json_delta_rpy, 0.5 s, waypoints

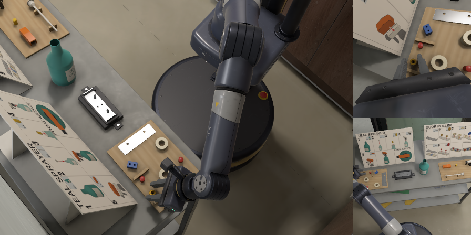R 674 133 814, 21 -59 -78, -94 -33 0, 30. Camera 985 328 1917, -43 -22 -88, -59 81 8

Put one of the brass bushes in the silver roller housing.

{"arm": {"position": {"x": -0.1, "y": 0.1, "z": -3.1}, "rotation": {"roll": -0.1, "pitch": 0.2, "yaw": 0.0}, "grip": 0.07}}
